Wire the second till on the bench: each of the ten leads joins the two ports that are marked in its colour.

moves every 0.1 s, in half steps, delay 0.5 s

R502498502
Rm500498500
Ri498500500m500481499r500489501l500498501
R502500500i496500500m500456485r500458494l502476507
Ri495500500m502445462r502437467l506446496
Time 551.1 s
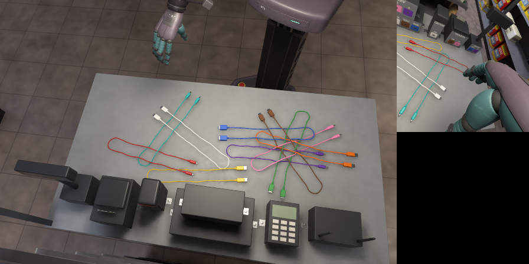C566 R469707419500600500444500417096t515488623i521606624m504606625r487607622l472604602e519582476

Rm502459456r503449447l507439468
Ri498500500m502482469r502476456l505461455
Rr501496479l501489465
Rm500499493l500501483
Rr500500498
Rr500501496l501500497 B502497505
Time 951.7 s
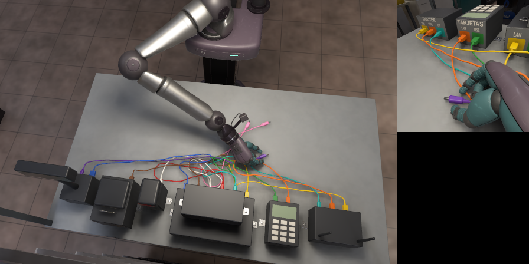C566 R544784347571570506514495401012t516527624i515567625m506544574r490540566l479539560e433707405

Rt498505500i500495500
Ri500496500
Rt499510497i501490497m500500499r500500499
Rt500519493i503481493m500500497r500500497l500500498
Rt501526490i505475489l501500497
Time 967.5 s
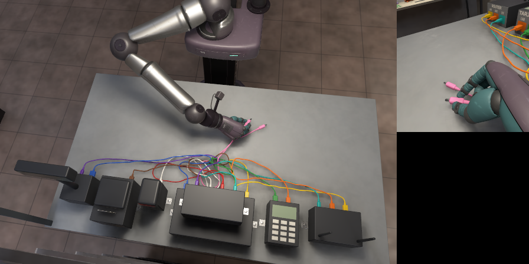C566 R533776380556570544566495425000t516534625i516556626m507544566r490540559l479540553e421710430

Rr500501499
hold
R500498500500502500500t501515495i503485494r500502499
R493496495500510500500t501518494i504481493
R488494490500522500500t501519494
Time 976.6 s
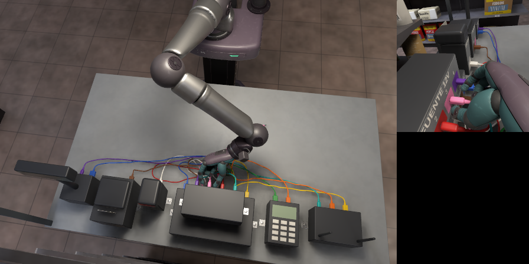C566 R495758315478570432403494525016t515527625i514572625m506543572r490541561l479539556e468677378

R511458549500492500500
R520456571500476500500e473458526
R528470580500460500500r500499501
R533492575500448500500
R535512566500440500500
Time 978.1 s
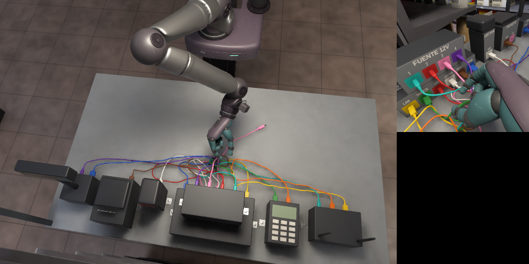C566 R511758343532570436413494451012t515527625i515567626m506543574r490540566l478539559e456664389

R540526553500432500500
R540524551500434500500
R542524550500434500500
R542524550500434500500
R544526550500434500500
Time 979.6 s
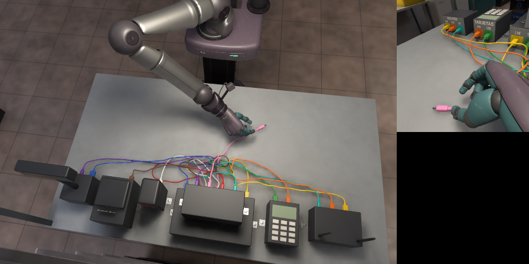C566 R536773375569570517529495404012t515527625i515567626m506543574r490540566l479539559e437672404

hold
hold
hold
R502500502
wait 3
R518510506
R535522511500498500500
R546538513
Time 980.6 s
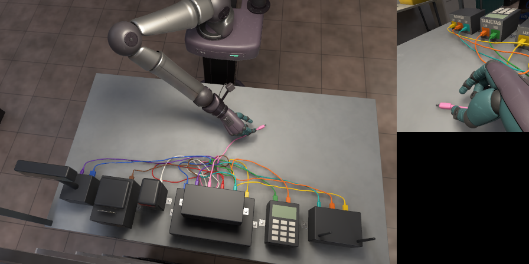C566 R537773376569570519531495405012t515527625i515567626m506543574r490540566l479539559e437673404

R544546513
R531546510
R518538506
R507524503
hold
hold
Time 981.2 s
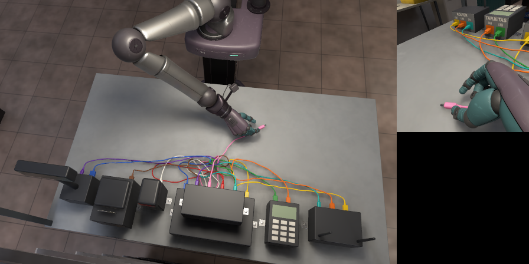C566 R543778377569570519532495405012t515527625i515567626m506543574r490540566l479539559e442678396

Rt498499500
hold
Rt497499500
Rt498504500i501494500
Ri500494500
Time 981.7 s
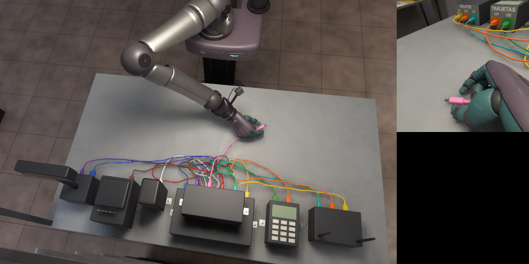C566 R546784378569570519532495405011t517528624i515567626m506543574r490540566l479539559e444683393

Rt498505500i500494500
Rt498505500i501494500
Rt498505500i501494500
Rt498505500i501494500
Rt498504499i501495499
Rt499513495i502488495m500500498r500501498l500500499
Rt499521492i503480491m500500497r500500497l501500497
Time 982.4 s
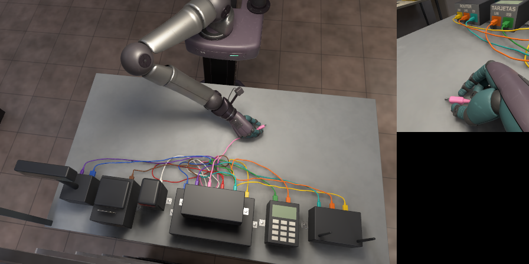C566 R546784378569570519532495405004t517532625i516560626m506543574r490540566l479539559e444683393

Rt500524490i504478490m500500497
R498492502t499516494i503485494m500500497r500500497l501501497
R498480502t499513495i502488495m500500497r500500497l501501497
R500464502t499509497i502491497m500500497
R500450502m500500497r499500497l500500498
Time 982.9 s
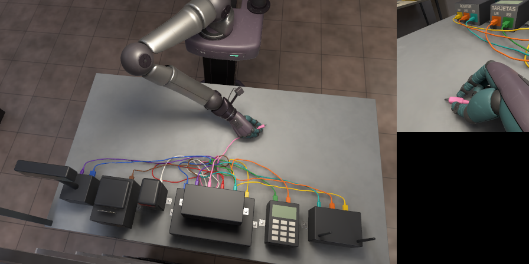C566 R546784378569570519532495405000t518535624i516556625m506543573r491540564l479539558e444684393

R500446502t500510497m500500497l500500498
R500450502m500500497r500501497l500500498
R500462502
Ri501490496m500500497r500501498l500501499
hold
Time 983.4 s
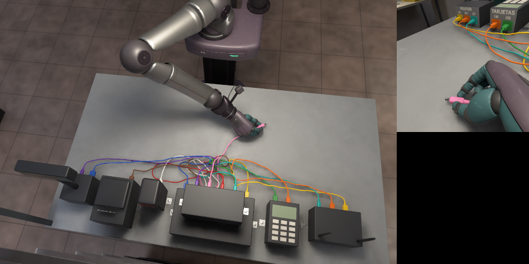C566 R546779378569570519532495405001t517535624i516557626m506544568r491540560l479540554e444679394

hold
Rt501510497m500501499r499501499l500501499
hold
R496496501500502500500t501512496i502488496r500502499
R484486499500510500500t501515495i502485495
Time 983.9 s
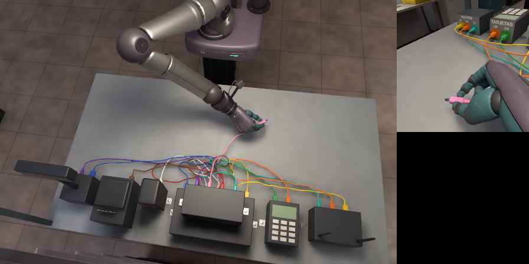C566 R546772378569570519532495405001t517535624i516557625m506544564r490541557l479541552e444672396

R464472495500520500500t501516495
R441456492500532500500i503485494
R419450487500542500500
R398454483500550500500
R383464480500556500500
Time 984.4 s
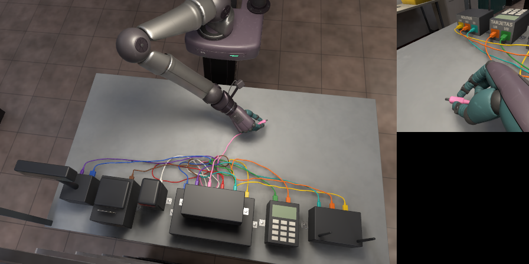C566 R545771377569570518530495405001t517535624i516557625m506545563r490543556l478542551e444671397

R373478479500560500500t502519493i503481492
R368490477500560500500t502522491i503478490
R366498476500560502500t503526489i502475487
R368500475500560502500t504529487i499472485
R368500475500560502500t506531485i504469483
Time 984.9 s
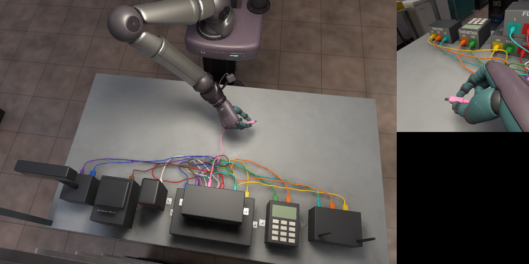C566 R528762373571570496500495400001t517535624i517557625m506545563r490543556l478542551e439658410

R370498475498560500500t506533483i506469482
R368500475498560500500
R370500475500560500500t503532484
R370500475500560502500t499528487i506471485
R371498473500560502500t498531485i507468482
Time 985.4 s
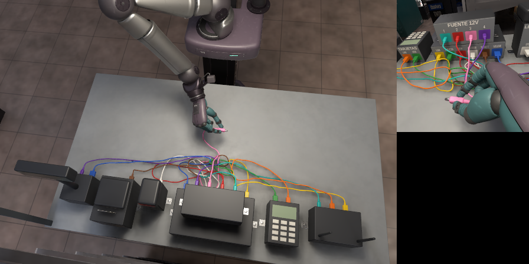C566 R499761366562570466457495410000t517536624i517556625m506545563r490543556l478542551e434653423

R371498473500560502500
R371498471500560502500t497531485
R373498472500562500500
R373498470500562502500
R373498470500562502500e507500478
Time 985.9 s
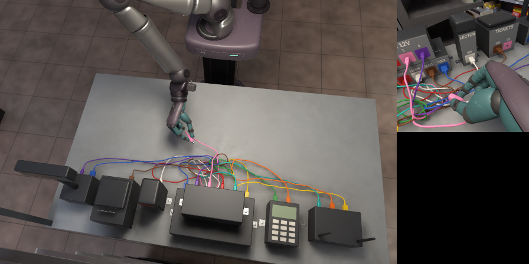C566 R470761359542570443422495437000t523537624i516556625m506545563r490543556l478542551e433651427

R373502470500560502500t495528487i506471484e508506472
R373512472500560500500t496531485i507468482e505518466
R377524469500560500500e502532454
R390542465500556500500t495528487i506470484e498554445
R409556456502548502500t493523490i505475487e495570440
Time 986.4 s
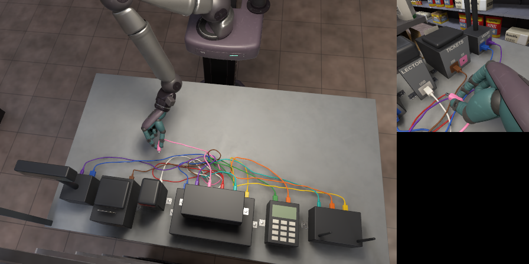C566 R441761351512571430403495477000t523537624i516556625m506545563r490543556l478542551e435650424

R436562452502532502500t493522491i505476488e496576444
R460558449500518502500t493523490i505475487
R478544454500508500500t494523491i504476489
R490528461500504500500t494515495i503484494m500501499
R495514477i502485494
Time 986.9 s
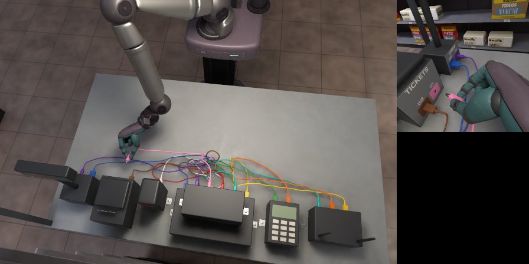C566 R415768343483571431402495519000t522536624i516556625m506545563r490543556l478542551e435658415

Rt498519493i502484493
Rt500523491i503481492
Rt500521492i503483493
Rt500517494i501487494
Rt501521492i500483492m500499501
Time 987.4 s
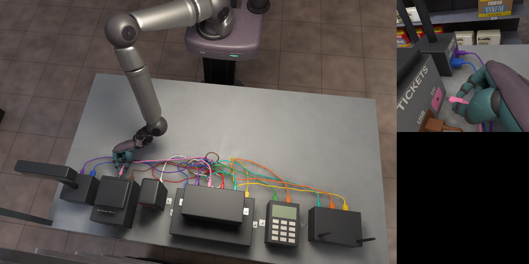C566 R409777334477571433404495527001t516533625i516555625m506546562r490543556l478542551e436669407

Rt501517494i502486494
hold
R500498498500498500500t501517494
R499498496500496500500t501517494
R496498493500494500500
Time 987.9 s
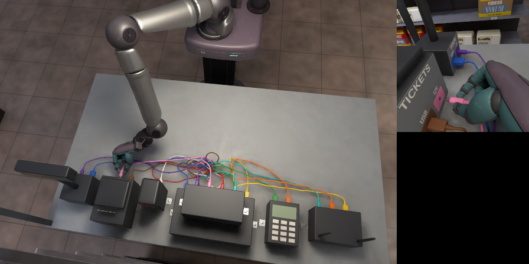C566 R409777334477571434404495527001t515534625i517555625m506546562r490543556l478542551e436669406

R496496491500494500500
R496496491500494500500
R498498492
R499498494
R499500494
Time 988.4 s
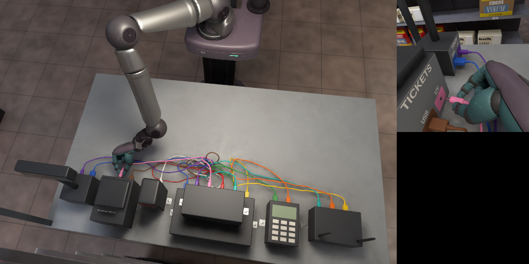C566 R409777333478571433403495526001t516534625i516555625m507545563r490543556l478542551e436669407

R498498492
R500498492
R502498489t501519493i503485494
R501498485t502523491i503482492
R501498485t503526489i504479490
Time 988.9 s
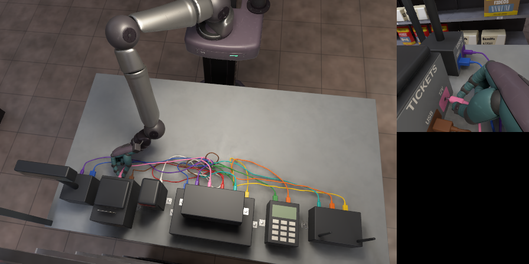C566 R408777331480571433403495523001t517534625i516555625m507545563r490543556l478542551e436669406

R501498484t504529487i505475488
R501498485t504532485i505473486
R501498485t505534483i507470483
R501498484
R500500482
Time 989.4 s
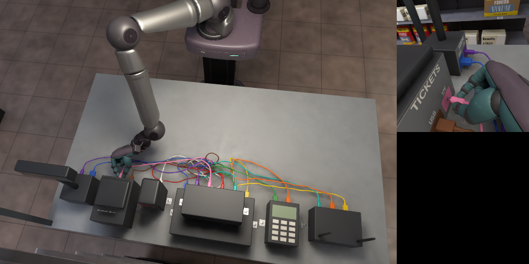C566 R408777329480572433403495523001t516535624i516555625m507545563r490543556l478542551e436670405

R500500482
hold
hold
hold
Rt508532484i507468483
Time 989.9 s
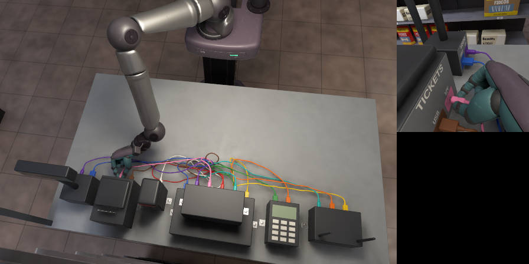C566 R408777329480572433403495524000t515536624i516556625m507545563r490543556l478542551e437670405

R501498485
R501498484
hold
R501498484
hold
hold
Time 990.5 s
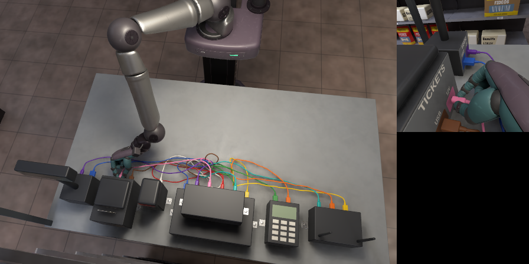C566 R408777328480572433403495524000t515536624i516557625m507545563r490543556l478542551e437670404

R502498489
R501498496
R502498502t509531484
R501498506
hold
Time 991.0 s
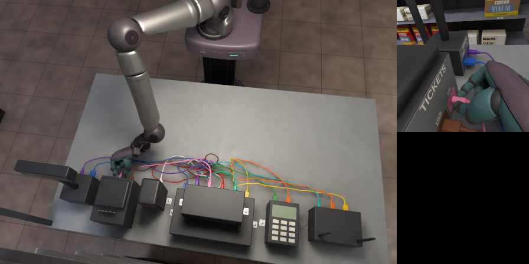C566 R408777328480572433403495524000t514537623i516557625m507545563r490543556l478542551e437670404

hold
hold
Rt506524489i505475488
Rt502509497i501491497
Rt500499500i500501500
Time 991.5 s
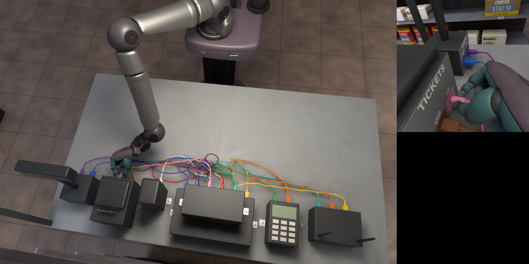C566 R408777328480571433403495523000t516537624i516557625m507545563r490543556l478542551e437670405

Rt500497500i500503500
Rt500496500i499505500
Rt500491500i499510499m500498503r500498504l500499504
Ri499509500m500499507l500499503
Rt500495500i500505500m500499505r500498507l501498505
Rm500500503l500500503
Rm500500502l500500503
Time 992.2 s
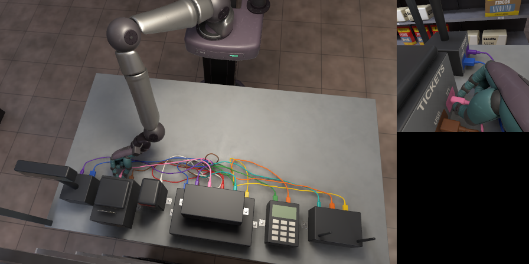C566 R408777328480571433403495523004t516533624i516560625m507545563r490543556l478542551e437670405

R501496506r500500502l500500503
R504482518m500500502r500500502l500500502
R509462533m500500502r500500502
R522442553m500500502r500500502l500499501
R539428565m500500502l501499501
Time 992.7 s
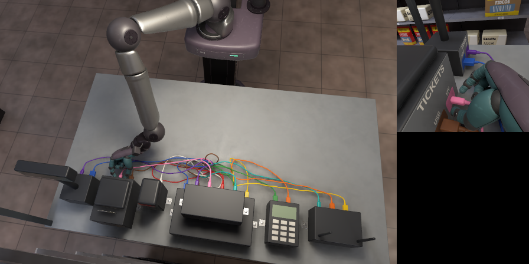C566 R408777328480571433403495523015t516526624i515568625m507543569r490541563l478540556e437670405

R561422573m500500502e514420544
R579422571m500500502
R593426568
R601432560m499501501
R612444545
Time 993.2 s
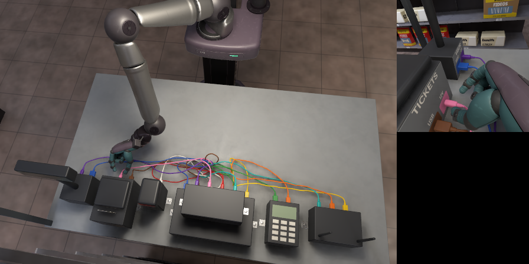C566 R411769336480571433403495523015t516526624i515568625m507543572r490540566l478539559e437661410

R624460526
R632476504e539492455
R637490489e538512439
R637496481498500498500e542524428
R637500481e549528422
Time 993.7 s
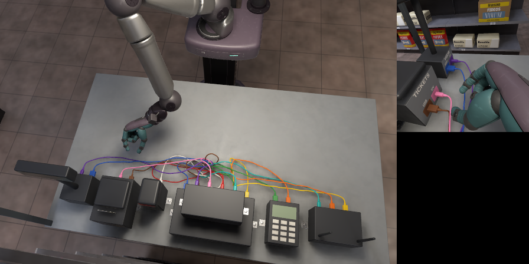C566 R430753349480571433403495523015t516526624i515568625m506543574r490540566l479539559e444645416

R637500481e554530421
R637500479500500498500e559532424
R637500479e565534424
R635500479500498498500e570536427
R635500479e575536432
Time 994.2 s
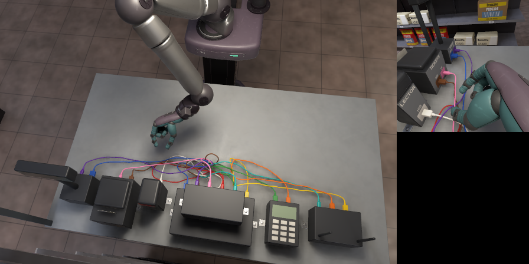C566 R459751348480571432403495523015t516526624i515568625m506544574r490540566l479539559e453646404

R635500479e580540436
R635498479500500498500
R635498479
R635500481e607524456
R635500481500500498500e618514466
